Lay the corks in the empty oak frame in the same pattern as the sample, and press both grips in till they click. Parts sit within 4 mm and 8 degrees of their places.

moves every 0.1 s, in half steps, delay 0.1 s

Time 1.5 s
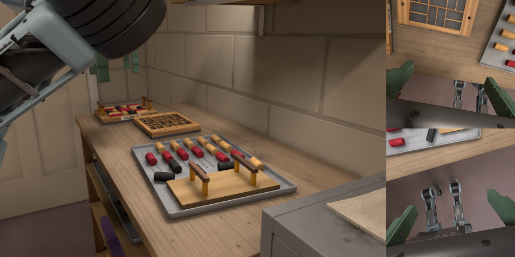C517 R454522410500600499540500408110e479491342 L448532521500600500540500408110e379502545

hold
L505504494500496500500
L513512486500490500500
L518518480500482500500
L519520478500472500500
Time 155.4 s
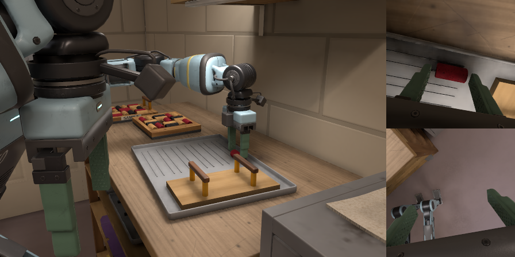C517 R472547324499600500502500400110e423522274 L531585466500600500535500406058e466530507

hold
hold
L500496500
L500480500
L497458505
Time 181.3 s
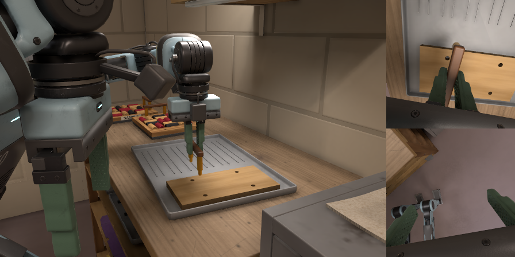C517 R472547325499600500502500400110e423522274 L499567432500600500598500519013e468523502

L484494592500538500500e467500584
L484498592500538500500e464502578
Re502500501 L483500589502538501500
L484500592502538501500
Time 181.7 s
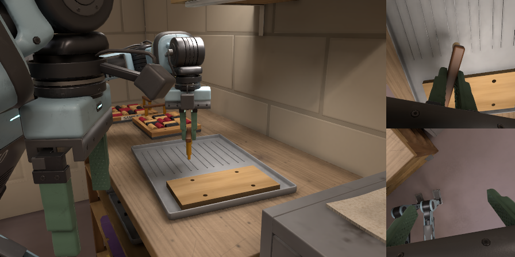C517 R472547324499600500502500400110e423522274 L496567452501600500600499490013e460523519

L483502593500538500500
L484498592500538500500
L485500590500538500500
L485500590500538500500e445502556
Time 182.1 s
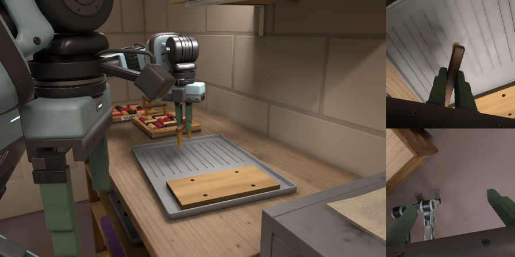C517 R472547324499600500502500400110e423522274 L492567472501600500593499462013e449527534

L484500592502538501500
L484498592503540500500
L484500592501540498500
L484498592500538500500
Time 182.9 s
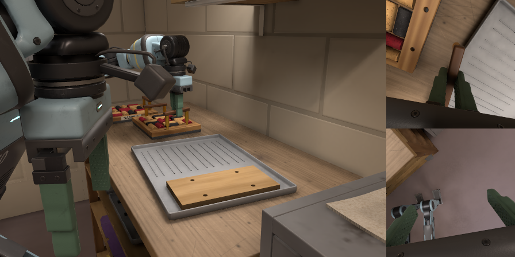C517 R472547324499600500502500400110e423522274 L485567511500600500557500418013e422530553

L486504578501528498500
L488508565500518500500
L492512546
L497510525
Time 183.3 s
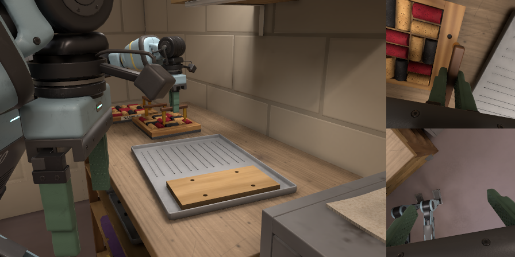C517 R472547325499600500502500400110e423522274 L483569526500600499545499411013e414531556

L499504509500502500500
hold
hold
hold
L503504500
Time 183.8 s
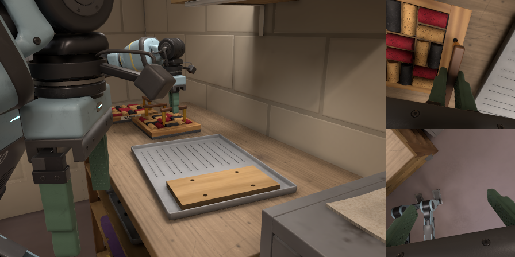C517 R472547324499600500502500400110e423522274 L482569527500600499544499410013e413532556

L502508501
L500510503
L500510503
L502510501
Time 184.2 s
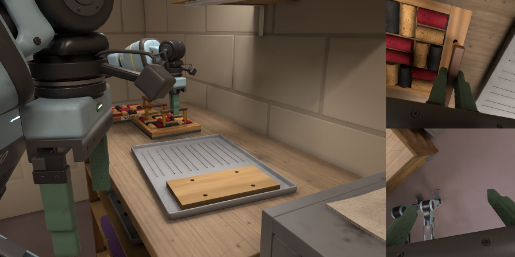C517 R472547324499600500502500400110e423522274 L483571527500600499544499410013e413532557

L502510501
L500512500
L500512500
L500510500
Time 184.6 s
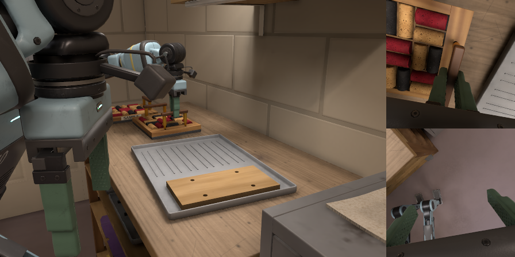C517 R472547324499600500502500400110e423522274 L483574527500600499544499410013e413532557

L500510500
L500510500
Le496496502
hold
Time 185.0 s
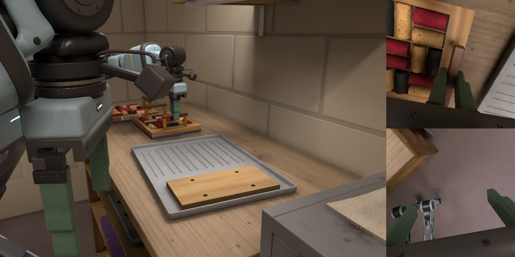C517 R472547324499600500502500400110e423522274 L483576527500600499544499410013e412533557

hold
hold
L500506500
L500512500
L498514499
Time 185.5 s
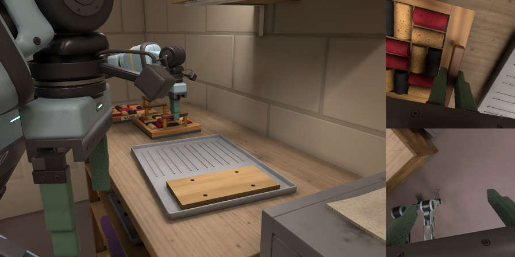C517 R472547324499600500502500400110e423522274 L483576527500600499544499410013e412532557

L498514499
L500520500
L500524500
L500524500
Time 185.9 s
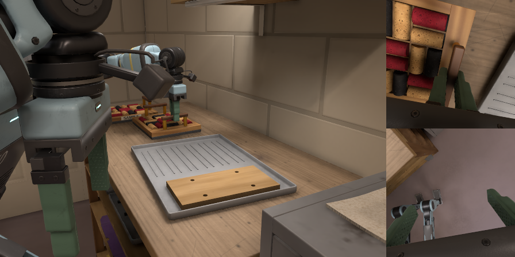C517 R472547324499600500502500400110e423522274 L483577527501600500544499410013e412533557

L497524500
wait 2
L497516500
L497508500
L497502500
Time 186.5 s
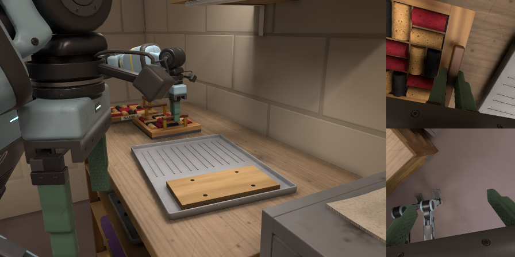C517 R472547324499600500502500400110e423522274 L483577527501600500544499410013e412533557

L497496500
L497494500
hold
hold
L500498500500500500500
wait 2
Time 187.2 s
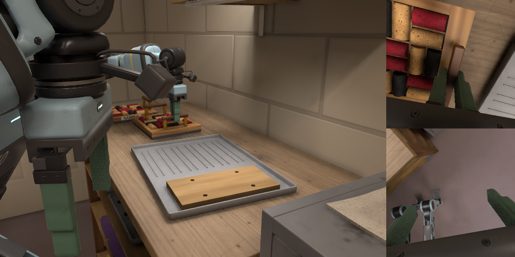C517 R472547324499600500502500400110e423522274 L483577527501600500544499410013e412533557

hold
L500500500
hold
hold
hold
L500500500500500500533
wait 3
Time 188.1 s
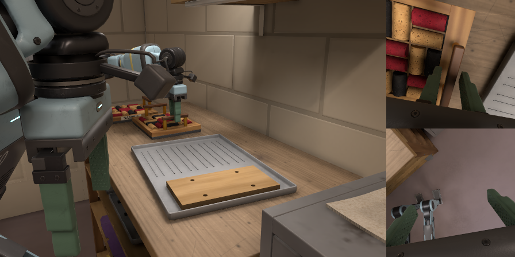C517 R472547324499600500502500400110e423522274 L483577527501600500544499410035e412533557

hold
hold
L500494500
L498474499
L501454496
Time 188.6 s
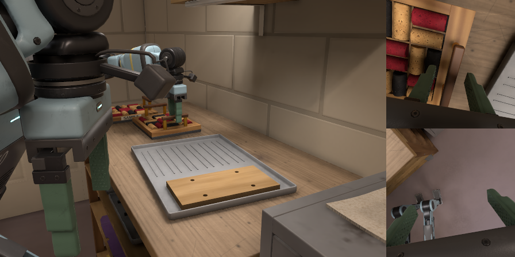C517 R472547324499600500502500400110e423522274 L483576527501600500544499410046e412532557

L511438478
L523434455500500503500
L536452430
L543474413
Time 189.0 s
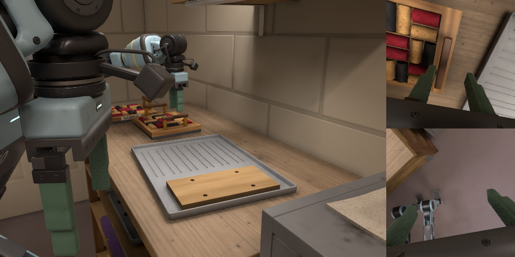C517 R472547325499600500502500400110e423522274 L485565522500600500544500410046e418530555

L546490405e575484460
L545498407
L541500419
L533502433
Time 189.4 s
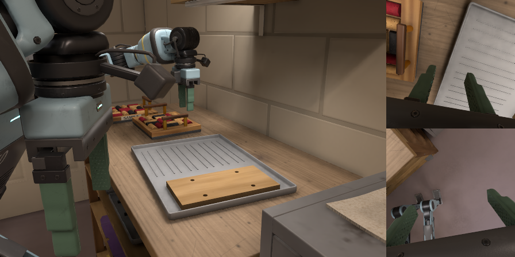C517 R472547324499600500502500400110e423522274 L496561500500600500544500410046e438527544

L524500453
L515500469
hold
L501500496
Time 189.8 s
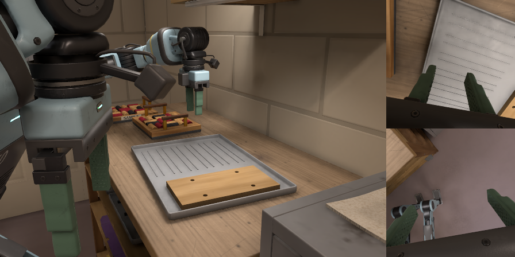C517 R472547324499600500502500400110e423522274 L500561492500600500544500410046e443527539

hold
L500500500
hold
hold
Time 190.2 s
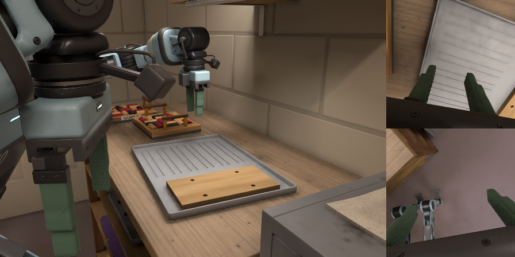C517 R472547324499600500502500400110e423522274 L501561491500600500544500410046e444527539

hold
hold
hold
hold
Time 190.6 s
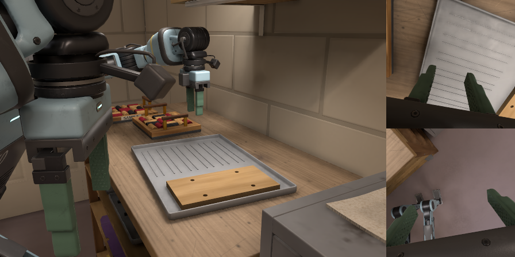C517 R472547324499600500502500400110e423522274 L501561491500600500544500410046e444527539

done
